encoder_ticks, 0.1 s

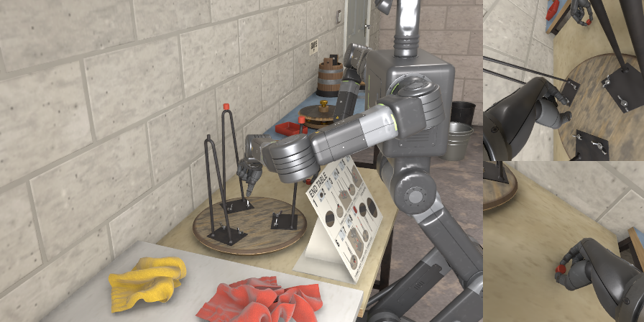R joints 17 90 -89 116 -36 -38 145, 216 -432 17, 7 16 -99, 93 -38 0, 8, tips 16 30 124, 15 61 125, 7 44 65, -10 42 58, -22 41 53. L joints 75 19 -98 93 68 -38 -17, 439 -80 142, 27 -1 -96, 3 100 -1, 7, tips 15 -31 124, 15 -62 125, 6 -43 75, -10 -40 66, -21 -39 59. Torso joints 333. Base. Camera 381 1360 818, 5 -93 -37, -100 -4 -4
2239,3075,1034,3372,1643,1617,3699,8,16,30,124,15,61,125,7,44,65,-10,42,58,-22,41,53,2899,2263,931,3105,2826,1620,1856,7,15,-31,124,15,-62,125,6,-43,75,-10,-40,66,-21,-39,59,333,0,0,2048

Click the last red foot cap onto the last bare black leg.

2244,3097,1042,3407,1665,1602,3683,0,17,44,120,18,48,121,7,44,66,-10,42,58,-21,41,54,2899,2264,931,3106,2826,1620,1856,7,15,-30,124,15,-63,125,6,-43,75,-10,-40,66,-21,-39,60,333,0,0,2048
